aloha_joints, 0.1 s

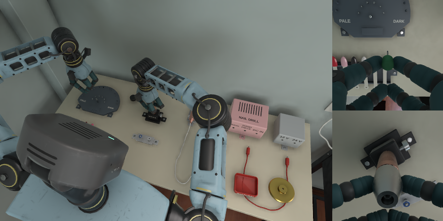R joints 103 -1 -108 68 -71 79 4, 491 59 104, 0 0 -100, -48 -88 0, 18, tips 19 -17 108, 19 17 108, -19 6 103, -19 -5 104. L joints 135 62 -124 108 -69 91 -49, 439 291 215, 0 0 -100, 0 -100 0, 8, tips 18 12 130, 19 -12 131, -19 -6 130, -19 6 130. Torso joints 618. Base. Camera -12 -194 901, 53 19 -83, 31 -95 -2
[2.364, 1.077, -2.165, 1.892, -1.209, 1.583, -0.861, 0.07, 0.018, 0.012, 0.130, 0.019, -0.012, 0.131, -0.019, -0.006, 0.130, -0.019, 0.006, 0.130, 1.791, -0.024, -1.882, 1.183, -1.245, 1.370, 0.073, 0.16, 0.019, -0.017, 0.108, 0.019, 0.017, 0.108, -0.019, 0.006, 0.103, -0.019, -0.005, 0.104, 0.618, 0.000, 0.000, 0.000]

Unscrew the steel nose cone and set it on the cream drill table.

[2.365, 1.075, -2.164, 1.891, -1.207, 1.585, -0.861, 0.00, 0.018, 0.004, 0.127, 0.016, 0.001, 0.125, -0.019, 0.006, 0.124, -0.019, -0.006, 0.124, 1.772, 0.030, -1.843, 1.236, -1.291, 1.393, -0.549, 0.03, 0.019, -0.006, 0.100, 0.019, 0.000, 0.096, -0.019, 0.000, 0.099, -0.019, 0.000, 0.099, 0.617, 0.000, 0.000, 0.000]
